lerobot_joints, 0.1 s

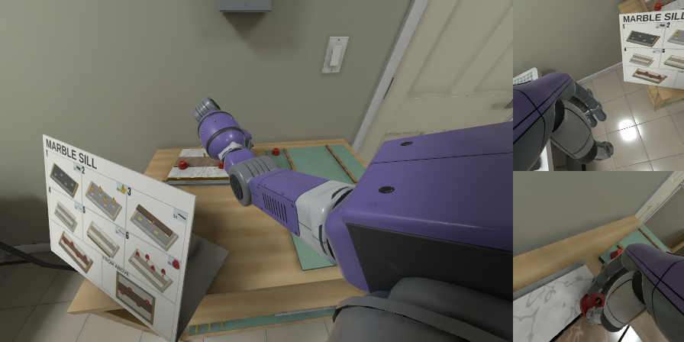R joints 86 13 12 49 -42 -105 83, 588 -458 45, 0 -1 -100, -37 -93 1, 15, tips 14 32 124, 25 60 125, 6 63 125, -10 43 55. L joints 150 28 -80 34 90 -115 -19, 558 292 435, -37 20 -91, -79 44 42, 30, tips 15 -24 125, 23 -69 125, 6 -69 125, -10 -40 66. Torso joints 391. Base. Head -49 41. Camera 155 -63 458, 50 -56 -66, -75 -66 0
{"right_j1.pos": 85.6, "right_j2.pos": 12.7, "right_j3.pos": 12.0, "right_j4.pos": 48.9, "right_j5.pos": -42.0, "right_j6.pos": -104.7, "right_j7.pos": 83.0, "right_grip.pos": 15, "right_thumb_x.pos": 14.0, "right_thumb_y.pos": 31.8, "right_thumb_z.pos": 123.7, "right_index_x.pos": 25.3, "right_index_y.pos": 60.1, "right_index_z.pos": 125.1, "right_middle_x.pos": 6.2, "right_middle_y.pos": 63.0, "right_middle_z.pos": 125.1, "right_ring_x.pos": -10.0, "right_ring_y.pos": 43.1, "right_ring_z.pos": 55.3, "left_j1.pos": 150.3, "left_j2.pos": 27.7, "left_j3.pos": -79.7, "left_j4.pos": 34.0, "left_j5.pos": 90.1, "left_j6.pos": -115.1, "left_j7.pos": -19.3, "left_grip.pos": 31, "left_thumb_x.pos": 15.2, "left_thumb_y.pos": -24.4, "left_thumb_z.pos": 124.6, "left_index_x.pos": 23.4, "left_index_y.pos": -69.1, "left_index_z.pos": 124.9, "left_middle_x.pos": 5.9, "left_middle_y.pos": -69.2, "left_middle_z.pos": 125.2, "left_ring_x.pos": -10.1, "left_ring_y.pos": -40.2, "left_ring_z.pos": 65.8, "t1.pos": 391.2, "forward.pos": 0.0, "left.pos": 0.0, "turn_left.pos": 0.0, "pan.pos": -48.6, "tilt.pos": 41.3}

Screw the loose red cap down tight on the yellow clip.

{"right_j1.pos": 85.6, "right_j2.pos": 12.8, "right_j3.pos": 12.1, "right_j4.pos": 48.9, "right_j5.pos": -42.0, "right_j6.pos": -105.0, "right_j7.pos": 83.1, "right_grip.pos": 17, "right_thumb_x.pos": 13.3, "right_thumb_y.pos": 31.2, "right_thumb_z.pos": 123.5, "right_index_x.pos": 25.3, "right_index_y.pos": 60.8, "right_index_z.pos": 124.9, "right_middle_x.pos": 7.2, "right_middle_y.pos": 64.0, "right_middle_z.pos": 125.1, "right_ring_x.pos": -9.9, "right_ring_y.pos": 43.2, "right_ring_z.pos": 55.2, "left_j1.pos": 150.3, "left_j2.pos": 27.7, "left_j3.pos": -79.7, "left_j4.pos": 34.1, "left_j5.pos": 90.1, "left_j6.pos": -115.1, "left_j7.pos": -19.3, "left_grip.pos": 31, "left_thumb_x.pos": 15.4, "left_thumb_y.pos": -24.1, "left_thumb_z.pos": 124.7, "left_index_x.pos": 23.4, "left_index_y.pos": -69.1, "left_index_z.pos": 124.9, "left_middle_x.pos": 5.9, "left_middle_y.pos": -69.4, "left_middle_z.pos": 125.8, "left_ring_x.pos": -10.1, "left_ring_y.pos": -40.2, "left_ring_z.pos": 65.9, "t1.pos": 391.1, "forward.pos": 0.1, "left.pos": 0.1, "turn_left.pos": 0.0, "pan.pos": -48.4, "tilt.pos": 41.3}
